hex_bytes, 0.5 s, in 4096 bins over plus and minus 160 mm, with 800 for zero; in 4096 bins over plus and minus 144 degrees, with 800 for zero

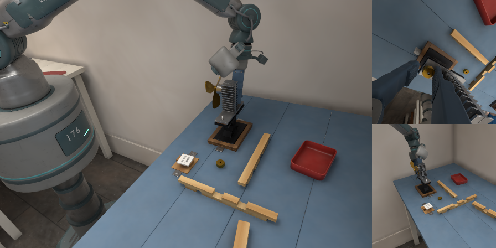R 117 420 708, -13 97 -21, -24 -24 -94, 34. Base. Camera 1340, -7 58 81, 99 12 0

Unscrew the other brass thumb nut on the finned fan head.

79682277882078D9FA9EB800800800
